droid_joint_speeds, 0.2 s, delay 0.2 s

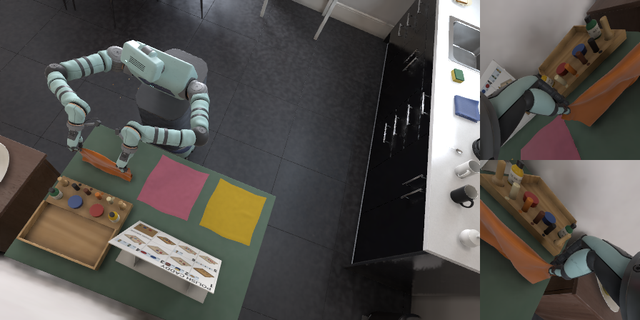R joints 122 57 -66 90 104 -103 91, 684 -113 926, 1 0 -100, 100 1 1, 0, tips 14 31 105, 18 40 105, 3 37 105. L joints 122 56 -66 90 103 -105 95, 681 105 926, 2 -1 -100, -100 -2 -2, 0, tips 12 -32 106, 18 -44 106, 3 -40 106. Torso joints 49. Base. Camera 1064 553 2214, -45 1 -89, -35 92 19

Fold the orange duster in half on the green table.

[-0.07, 0.11, -0.03, 0.30, -0.03, 0.02, 0.19, 1.00, 0.000, 0.000, 0.000, 0.000, 0.000, 0.000, 0.000, 0.000, 0.000, -0.07, 0.09, -0.04, 0.30, -0.04, 0.01, 0.20, 1.00, 0.000, 0.000, 0.000, 0.000, 0.000, 0.000, 0.000, 0.000, 0.000, 0.000, 0.000, 0.000, 0.00]
